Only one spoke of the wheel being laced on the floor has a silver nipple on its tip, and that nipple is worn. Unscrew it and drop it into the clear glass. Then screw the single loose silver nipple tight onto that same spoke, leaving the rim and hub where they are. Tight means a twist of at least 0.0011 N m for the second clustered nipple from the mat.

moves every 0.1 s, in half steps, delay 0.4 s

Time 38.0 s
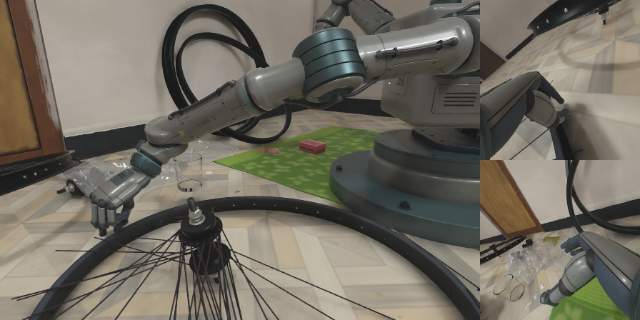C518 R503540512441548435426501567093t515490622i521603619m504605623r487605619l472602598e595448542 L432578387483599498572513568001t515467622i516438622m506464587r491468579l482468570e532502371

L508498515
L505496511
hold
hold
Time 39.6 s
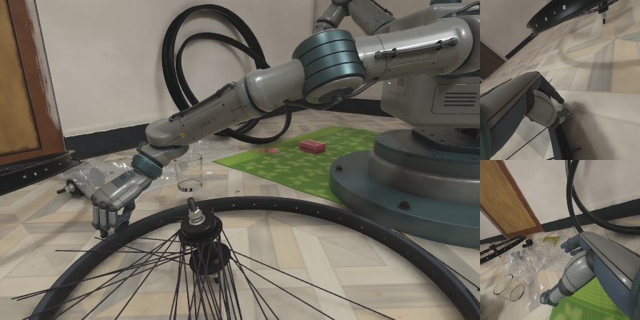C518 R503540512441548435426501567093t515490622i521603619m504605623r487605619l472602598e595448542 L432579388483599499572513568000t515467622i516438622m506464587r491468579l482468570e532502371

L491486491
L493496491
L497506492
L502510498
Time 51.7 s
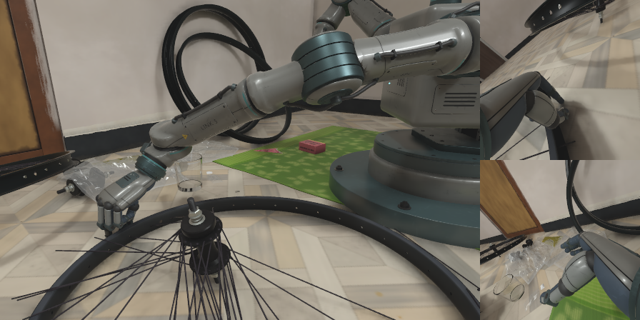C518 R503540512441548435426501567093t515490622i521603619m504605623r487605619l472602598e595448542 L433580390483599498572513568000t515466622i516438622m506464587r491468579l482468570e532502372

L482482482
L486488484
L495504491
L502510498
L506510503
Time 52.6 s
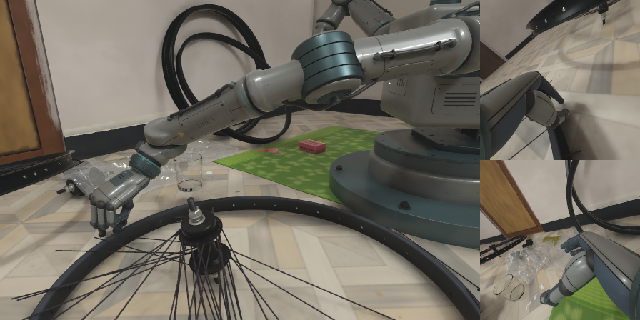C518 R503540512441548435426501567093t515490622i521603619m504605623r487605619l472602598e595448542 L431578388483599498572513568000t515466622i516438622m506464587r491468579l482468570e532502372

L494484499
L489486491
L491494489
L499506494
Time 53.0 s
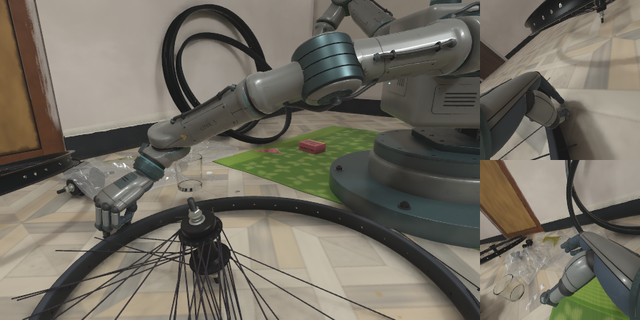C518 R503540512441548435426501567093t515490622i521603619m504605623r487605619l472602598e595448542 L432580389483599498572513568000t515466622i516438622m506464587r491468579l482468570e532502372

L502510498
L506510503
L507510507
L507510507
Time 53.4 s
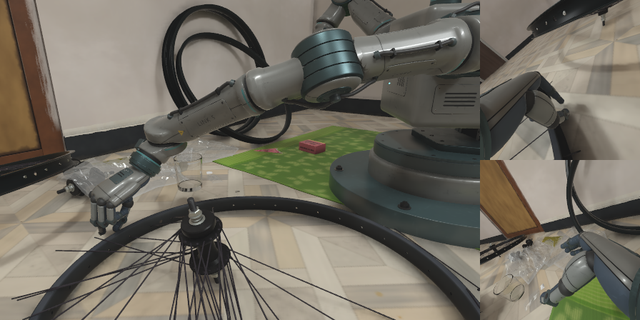C518 R503540512441548435426501567093t515490622i521603619m504605623r487605619l472602598e595448542 L431577388483599498572513568000t515466622i516438622m506464587r491468579l482468570e532502372

L503500506
L499490506
L494484499
L491486491
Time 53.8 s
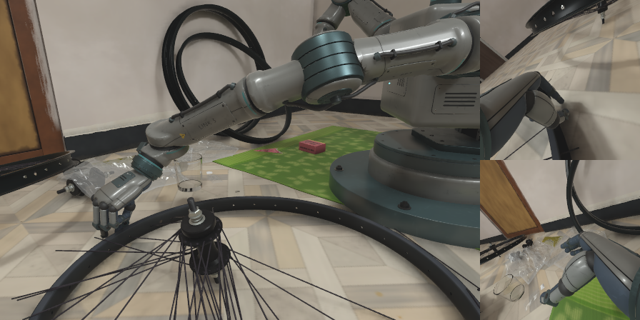C518 R503540512441548435426501567093t515490622i521603619m504605623r487605619l472602598e595448542 L432579388483599498572513568000t515467622i516438622m506464587r491468579l482468570e532502372

L493496489
L497506492
L502510498
L506508505
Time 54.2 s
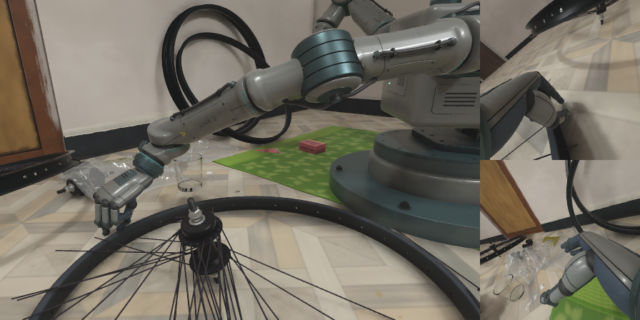C518 R503540512441548435426501567093t515490622i521603619m504605623r487605619l472602598e595448542 L432578389483599498572513568000t515467622i516438622m506464587r491468579l482468570e532502372

L507512507
L505510507
L503500506
L501490506
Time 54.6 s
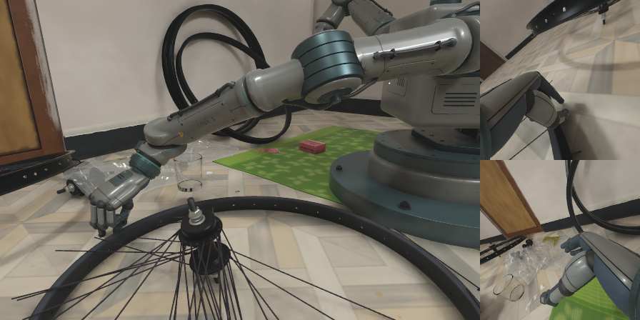C518 R503540512441548435426501567093t515490622i521603619m504605623r487605619l472602598e595448542 L431578388483599498572513568001t515467622i516438622m506464587r491468579l482468570e532502372

L494484499
L489486491
L493494489
L499506494
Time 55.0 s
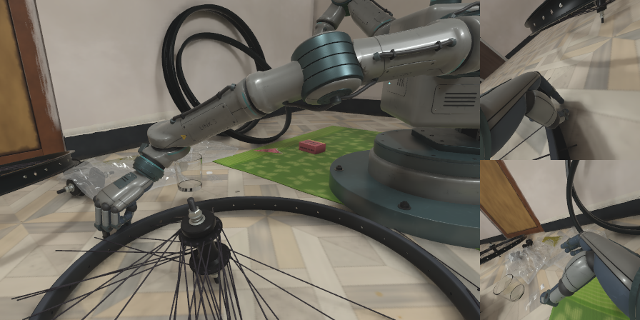C518 R503540512441548435426501567093t515490622i521603619m504605623r487605619l472602598e595448542 L432580389483599498572513568000t515467622i516438622m506464587r491468579l482468570e532502372

L502510498
L504510504
L506510505
L507512507
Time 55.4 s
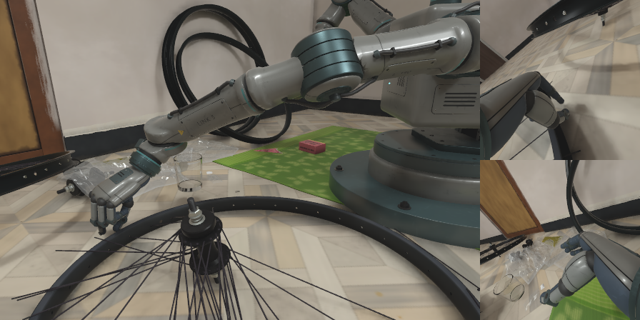C518 R503540512441548435426501567093t515490622i521603619m504605623r487605619l472602598e595448542 L431577388483599498572513568000t515467622i516438622m506464587r491468579l482468570e532501372

L509506511
L508498515e500504496
L505496511e500502498
hold
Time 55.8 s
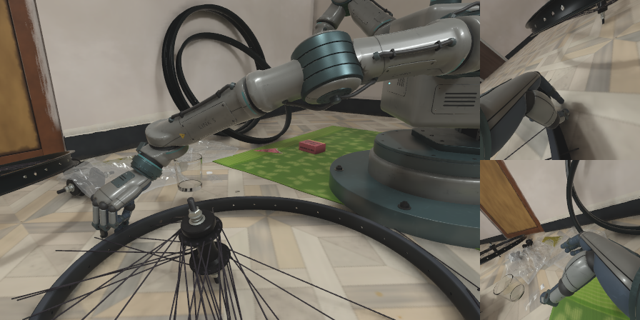C518 R503540512441548435426501567093t515490622i521603619m504605623r487605619l472602598e595448542 L432579389483599498572513568001t515467622i516438622m506464587r491468579l482468570e532502372

hold
hold
L491490489
L482482480
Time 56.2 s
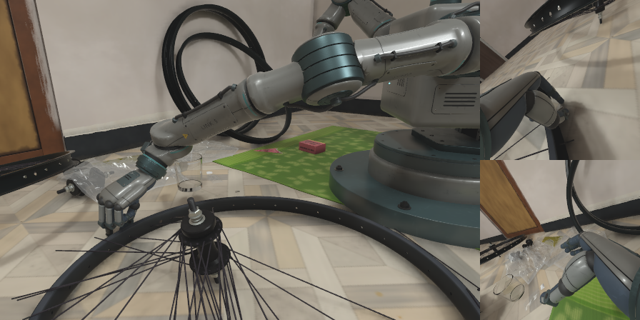C518 R503540512441548435426501567093t515490622i521603619m504605623r487605619l472602598e595448542 L433580391483599498572513568000t515466622i516438622m506464587r491468579l482468570e532503372

L486488482
L497504494
L502512498
L506510505
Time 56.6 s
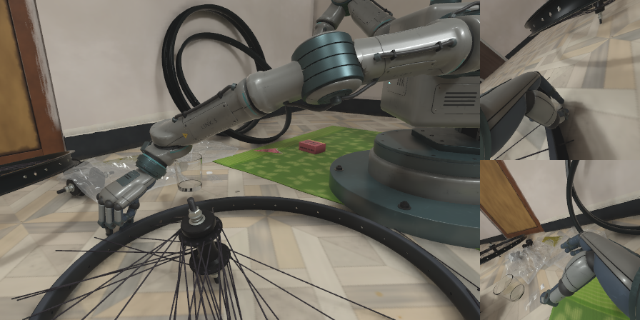C518 R503540512441548435426501567093t515490622i521603619m504605623r487605619l472602598e595448542 L433579390483599498572513568000t515466622i516438622m506464587r491468579l482468570e532502372

L507510507
L506510505
L503500506
L499488506
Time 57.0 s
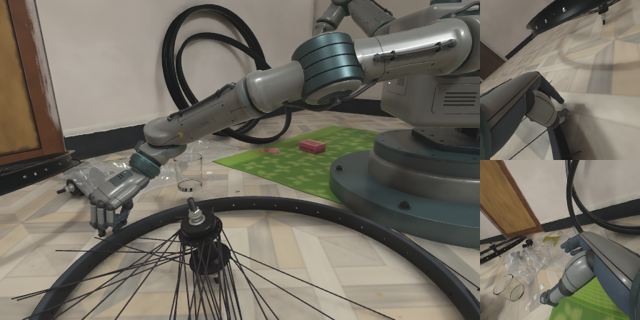C518 R503540512441548435426501567093t515490622i521603619m504605623r487605619l472602598e595448542 L431578388483599498572513568000t515466622i516438622m506464587r491468579l482468570e532503372

L494484497
L491488491
L493496489
L497506494
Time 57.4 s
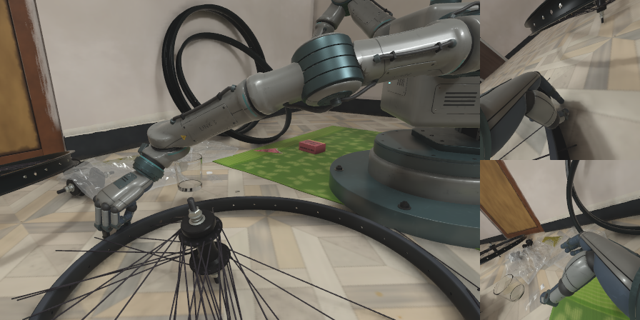C518 R503540512441548435426501567093t515490622i521603619m504605623r487605619l472602598e595448542 L432580389483599498572513568000t515466622i516438622m506464587r491468579l482468570e532503372

L502510498
L506510505
L507512505
L507510507
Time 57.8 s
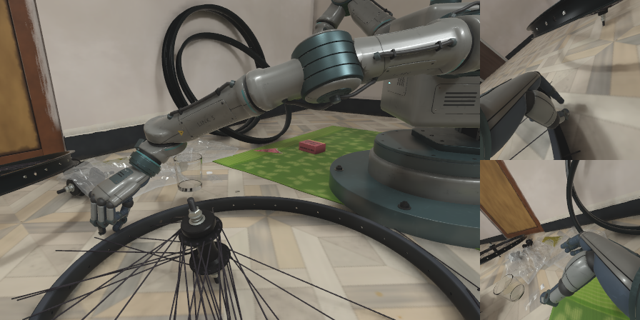C518 R503540512441548435426501567093t515490622i521603619m504605623r487605619l472602598e595448542 L431577388483599498572513568000t515466622i516438622m506464587r491468579l482468570e532502372

L503500506
L499488506
L494484499
L491488491
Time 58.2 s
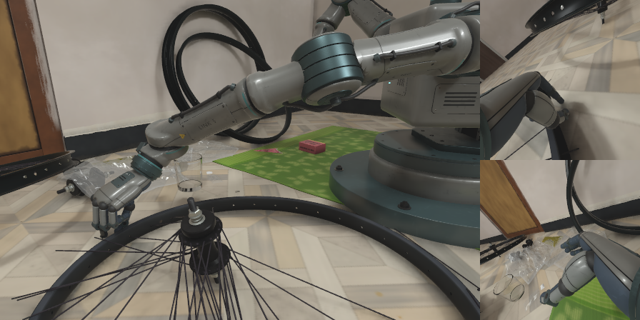C518 R503540512441548435426501567093t515490622i521603619m504605623r487605619l472602598e595448542 L432579389483599498572513568000t515466622i516438622m506464587r491468579l482468570e532503372

L493496489
L497506494
L502510498
L506510505
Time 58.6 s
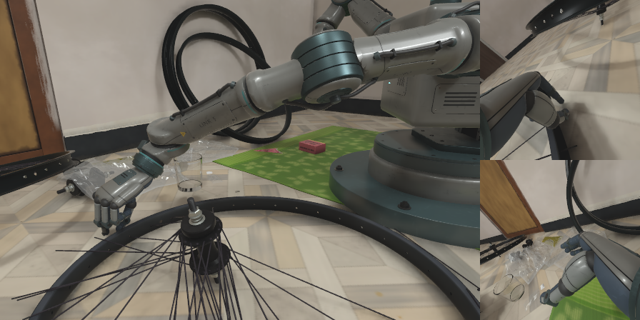C518 R503540512441548435426501567093t515490622i521603619m504605623r487605619l472602598e595448542 L432578389483599498572514568000t515466622i516438622m506464587r491468579l482468570e532502372

L507512505
L507510507
L503500506
L499488506
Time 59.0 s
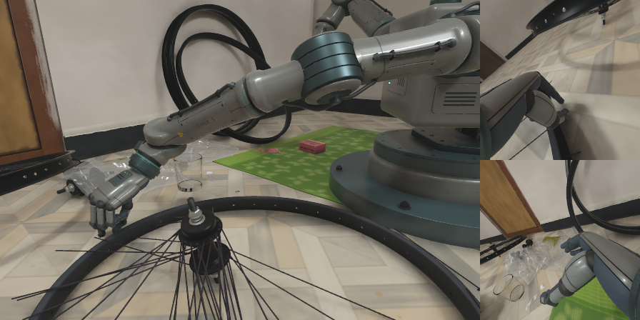C518 R503540512441548435426501567093t515490622i521603619m504605623r487605619l472602598e595448542 L431578388483599498572513568000t515466622i516438622m506464587r491468579l482468570e532502372

L494484499
L491486491
L493496489
L497506492
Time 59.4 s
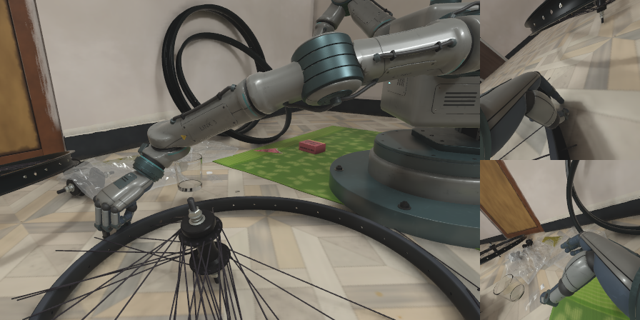C518 R503540512441548435426501567093t515490622i521603619m504605623r487605619l472602598e595448542 L432580389483599498572513568000t515466622i516438622m506464587r491468579l482468570e532503372

L502512498
L506510505
L507512507
L507510507
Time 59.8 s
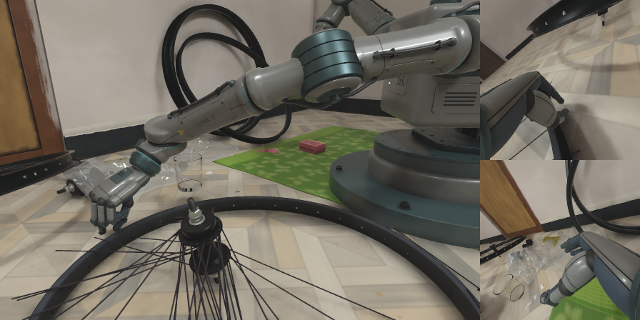C518 R503540512441548435426501567093t515490622i521603619m504605623r487605619l472602598e595448542 L431577388483599498572513568000t515466622i516438622m506464587r491468579l482468570e532502372

L507504511
L507498513
L505496511
L502498504
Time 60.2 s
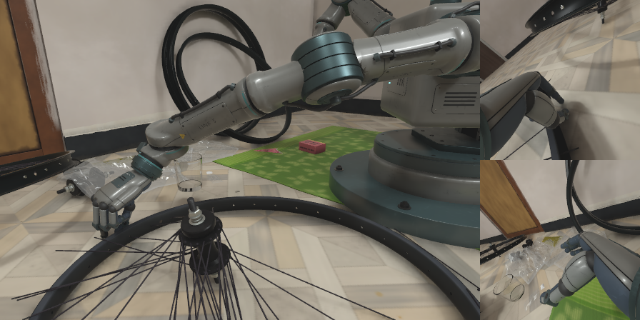C518 R503540512441548435426501567093t515490622i521603619m504605623r487605619l472602598e595448542 L432579389483599498572513568000t515466622i516438622m506464587r491468579l482468570e532503372

hold
hold
L491490491
L484482482
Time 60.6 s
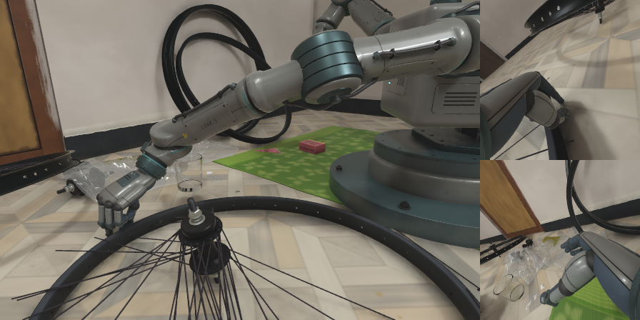C518 R503540512441548435426501567093t515490622i521603619m504605623r487605619l472602598e595448542 L433579391483599498572514568000t515466622i516438622m506464587r491468579l482468570e532502372

L486488482
L495504491
L502510500
L506510505
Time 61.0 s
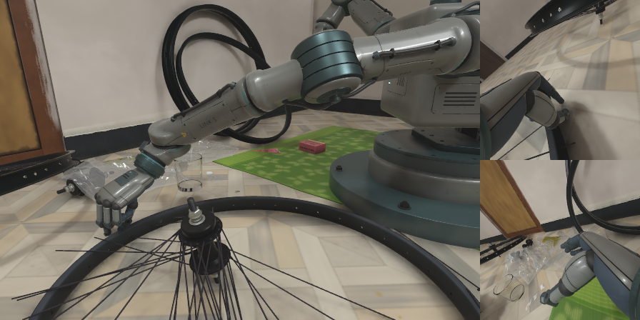C518 R503540512441548435426501567093t515490622i521603619m504605623r487605619l472602598e595448542 L432578390483599498572513568000t515466622i516438622m506464587r491468579l482468570e532502372

L507512507
L507510507
L503500506
L500488504
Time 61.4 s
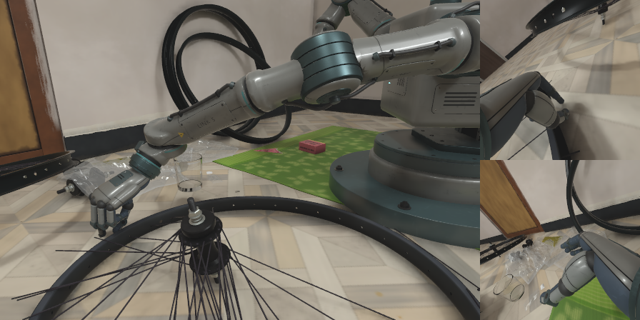C518 R503540512441548435426501567093t515490622i521603619m504605623r487605619l472602598e595448542 L431578388483599498572513568000t515466622i516438622m506464587r491468579l482468570e532502373

L494484499
L491488491
L493496489
L497504492
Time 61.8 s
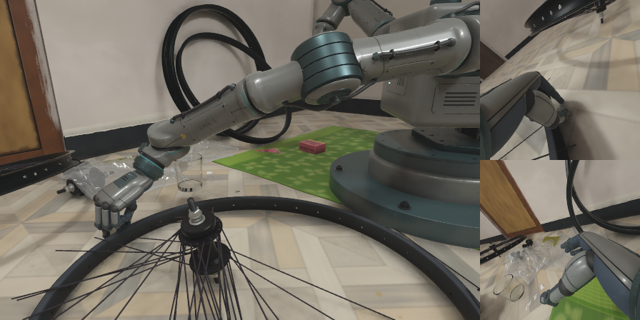C518 R503540512441548435426501567093t515490622i521603619m504605623r487605619l472602598e595448542 L432579390483599498572513568000t515466622i516438622m506464587r491468579l482468570e532502373

L502510498
L506510505
L507512507
L505510507
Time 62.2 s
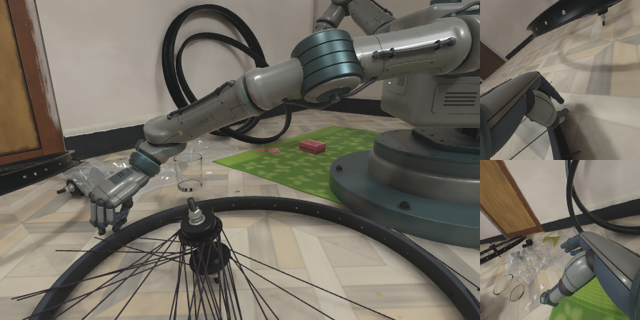C518 R503540512441548435426501567093t515490622i521603619m504605623r487605619l472602598e595448542 L431577388483599498572513568000t515466622i516438622m506464587r491468579l482468570e532502373

L503502506
L501490506
L494484499
L491484491
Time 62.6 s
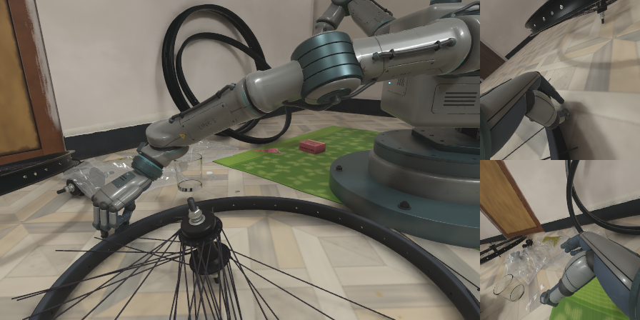C518 R503540512441548435426501567093t515490622i521603619m504605623r487605619l472602598e595448542 L432580389483599498572513568000t515466622i516438622m506464587r491468579l482468570e532502373

L493496489
L497506492
L502510500
L506510505
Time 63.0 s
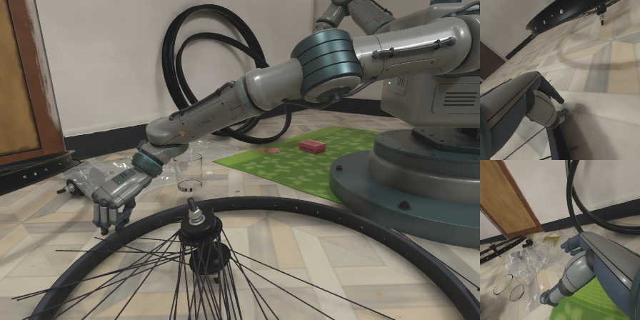C518 R503540512441548435426501567093t515490622i521603619m504605623r487605619l472602598e595448542 L431578389483599498572514568000t515466622i516438622m506464587r491468579l482468570e532502373

L507512507
L505510507e502510498
L503500506
L502490504
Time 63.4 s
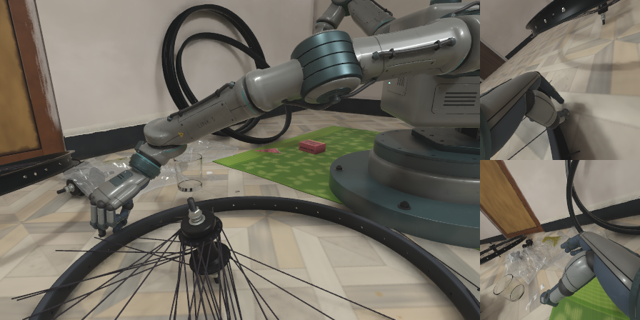C518 R503540512441548435426501567093t515490622i521603619m504605623r487605619l472602598e595448542 L431578388483599498572513568000t515466622i516438622m506464587r491468579l482468570e532502373

L494484497
L491486491
L493496491
L497506492
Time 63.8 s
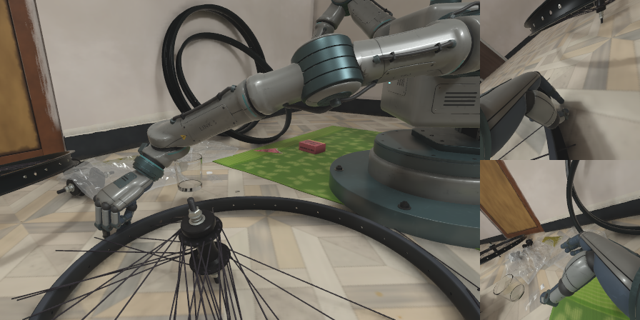C518 R503540512441548435426501567093t515490622i521603619m504605623r487605619l472602598e595448542 L432579390483599498572513568000t515466622i516438622m506464587r491468579l482468570e532503372

L502510498
L506510505
L505510507
L507510507
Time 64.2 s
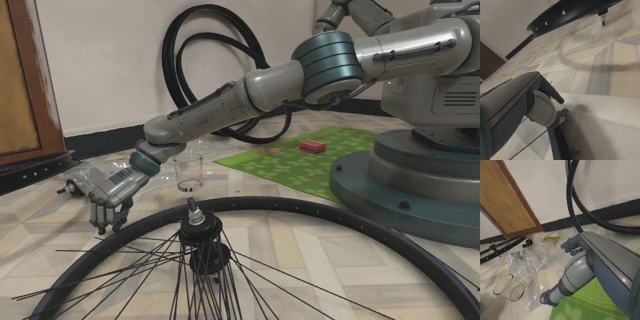C518 R503540512441548435426501567093t515490622i521603619m504605623r487605619l472602598e595448542 L431577388483599498572513568000t515466622i516438622m506464587r491468579l482468570e532502372

L509504511
L509498513
L505496511
hold
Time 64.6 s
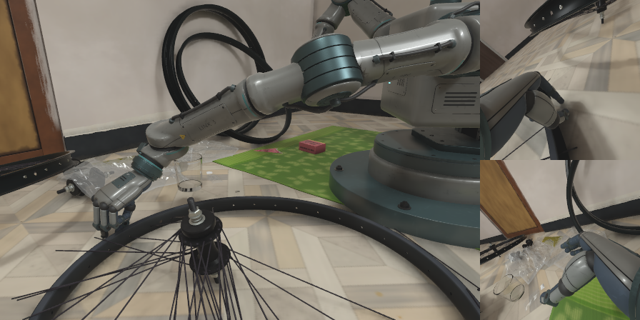C518 R503540512441548435426501567093t515490622i521603619m504605623r487605619l472602598e595448542 L432580389483599498572513568000t515467622i516438622m506464587r491468579l482468570e532503373

hold
hold
L489490491
L482484480
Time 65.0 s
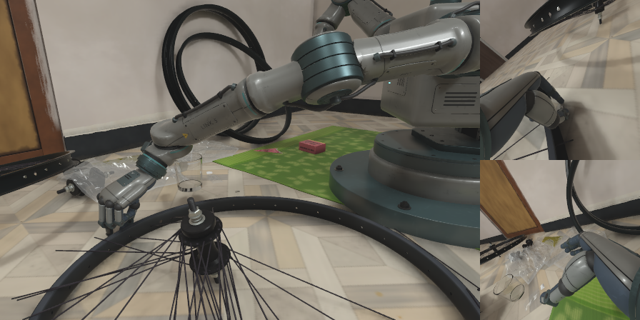C518 R503540512441548435426501567093t515490622i521603619m504605623r487605619l472602598e595448542 L433579391483599498572514568000t515466622i516438622m506464587r491468579l482468570e532502372

L486490482
L495506489
L502512498
L506510505
L506510505
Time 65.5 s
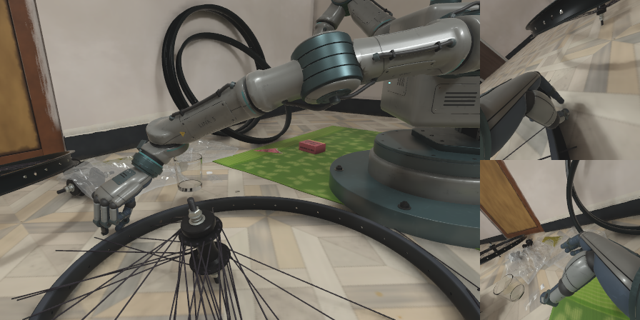C518 R503540512441548435426501567093t515490622i521603619m504605623r487605619l472602598e595448542 L431577389483599498572513568000t515466622i516438622m506464587r491468579l482468570e532502373

L505510507
L505500509
L501490506t499500500
L494484497
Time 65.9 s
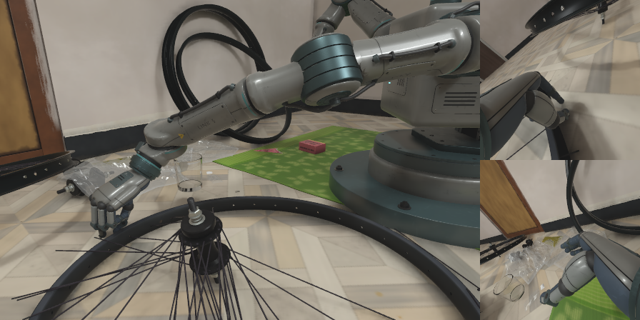C518 R503540512441548435426501567093t515490622i521603619m504605623r487605619l472602598e595448542 L431579388483599498572513568001t516467622i516438622m506464587r491468579l482468570e532503373

L491486491
L493496489
L497506492
L502512498t501500500
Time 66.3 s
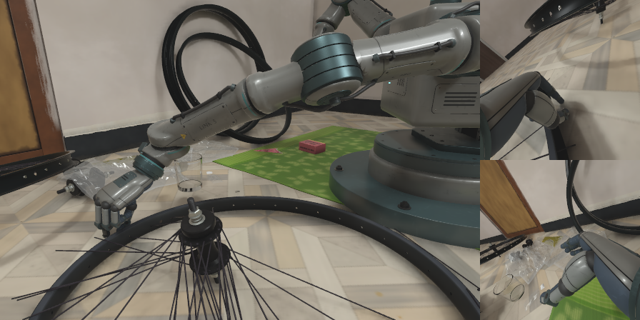C518 R503540512441548435426501567093t515490622i521603619m504605623r487605619l472602598e595448542 L432579390483599498572514568000t515466622i516438622m506464587r491468579l482468570e532503373

L506510505
L507514507
L507514509t500503501
L511510513t500505502
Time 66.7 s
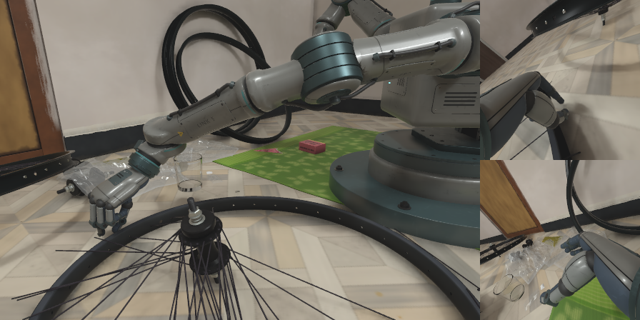C518 R503540512441548435426501567093t515490622i521603619m504605623r487605619l472602598e595448542 L431578388483599498572513568000t515466622i516438622m506464587r491468579l482468570e532503373

L510504515t499506502
L505496511t499504501
Lt500501500
Lt500499499
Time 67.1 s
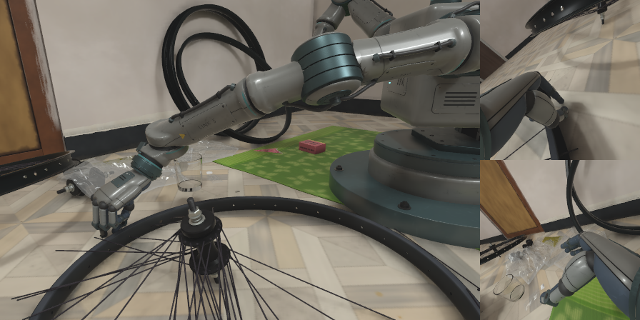C518 R503540512441548435426500567093t515490622i521603619m504605623r487605619l472602598e595448542 L432579389483599498572514568000t516463621i516438622m506464587r491468579l482468570e532503373

hold
L498498498t500499500
L491490491
L484482482
L488492484
L493504489
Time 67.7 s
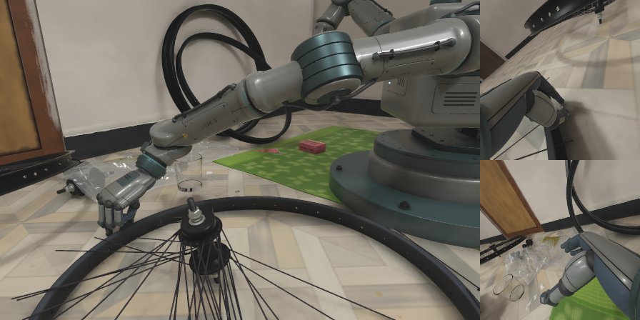C518 R503540512441548435426501567093t515490622i521603619m504605623r487605619l472602598e595448542 L433580391483599498572513568001t515467622i516438622m506464587r491468579l482468570e532502373

L502512498
L506510505
L507512505
L505510507
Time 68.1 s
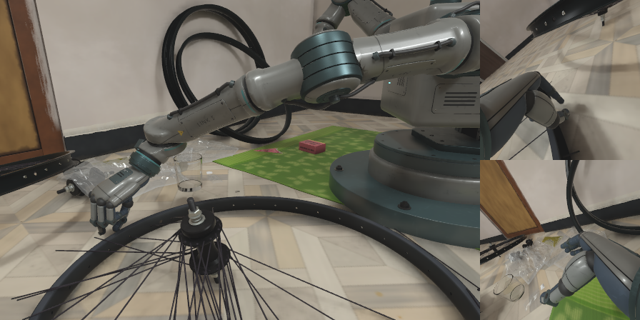C518 R503540512441548435426501567093t515490622i521603619m504605623r487605619l472602598e595448542 L431577388483599498572513568000t515467622i516438622m506464587r491468579l482468570e532502373

L503500506
L501490506
L494484499
L491486491
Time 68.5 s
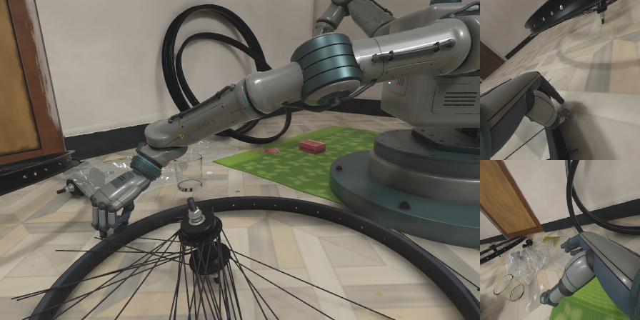C518 R503540512441548435426501567093t515490622i521603619m504605623r487605619l472602598e595448542 L431580389483599498572513568001t515467622i516438622m506464587r491468579l482468570e532503373

L493496489
L497506492
L502512498
L506510505
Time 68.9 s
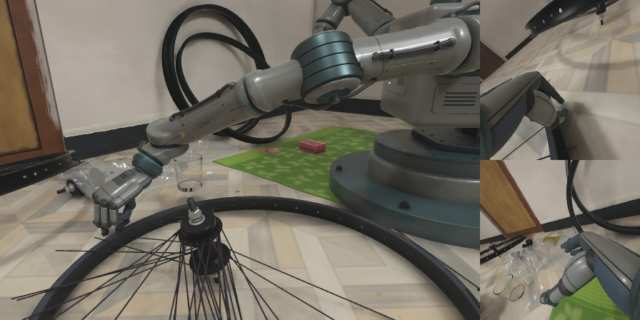C518 R503540512441548435426501567093t515490622i521603619m504605623r487605619l472602598e595448542 L431578389483599498572514568000t515466622i516438622m506464587r491468579l482468570e532502373

L507514507
L507516507
L509506513t499502500
L508498515
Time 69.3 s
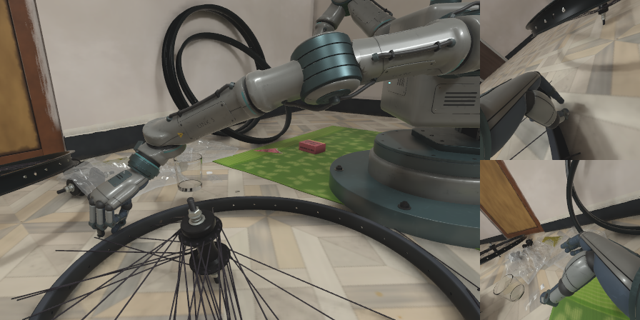C518 R503540512441548435426501567093t515490622i521603619m504605623r487605619l472602598e595448542 L431578388483599498572513568000t515465622i516438622m506464587r491468579l482468570e532503373

L505496511
L502498504
Lt500499500
Lt500499500
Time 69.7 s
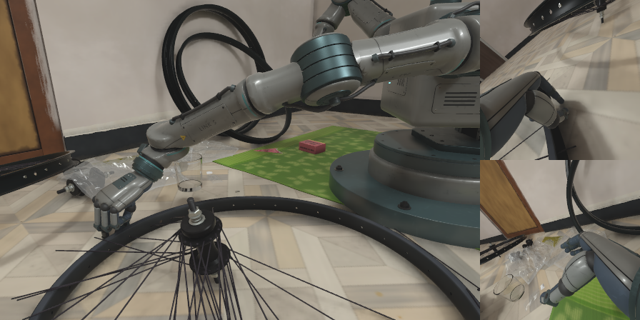C518 R503540512441548435426501567093t515490622i521603619m504605623r487605619l472602598e595448542 L432580390483599498572513568000t515465622i516438622m506464587r491468579l482468570e532503373

L500500498500498500500
L501500494505488494500
L503500490511478491500
L503500488513474489500
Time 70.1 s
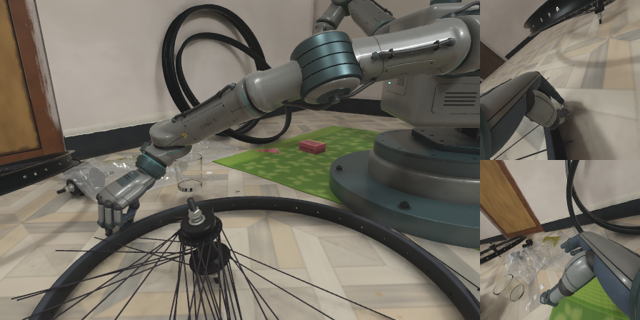C518 R503540512441548435426501567093t515490622i521603619m504605623r487605619l472602598e595448542 L433580391483599498572513568001t515467622i516438622m506464587r491468579l482468570e532502373

L503502488513474489500
L503502494509484493500
L500504498
hold
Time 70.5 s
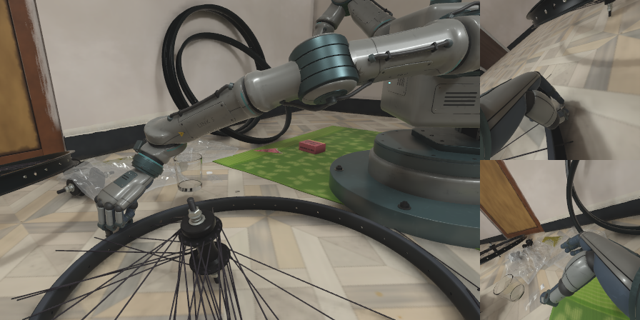C518 R503540512441548435426501567093t515490622i521603619m504605623r487605619l472602598e595448542 L433580390487599502564507576000t515466622i516438622m506464587r491468579l482468570e532503375

L500502500
hold
hold
L500504498
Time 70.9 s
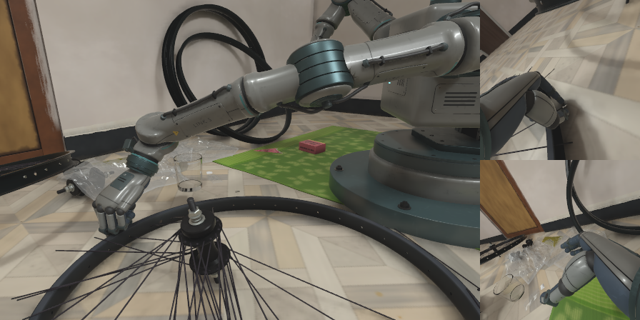C518 R503540512441548435426501567093t515490622i521603619m504605623r487605619l472602598e595448542 L434580389491599506557500582000t515466622i516438622m506464587r491468579l482468570e531505379

L500506498
hold
L500506500
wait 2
L502504498
Lt501495500i501505499
L502502498t500495500
hold
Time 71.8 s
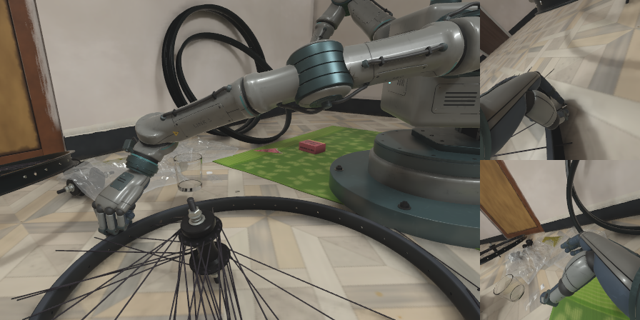C518 R503540512441548435426500567093t515490622i521603619m504605623r487605619l472602598e595448542 L434580389491599506557500582001t515467622i516438622m506464587r491468579l482468570e531505379

Lt500495500i500503500
Lt500495500
Li500502500
Lt500494499i501504499
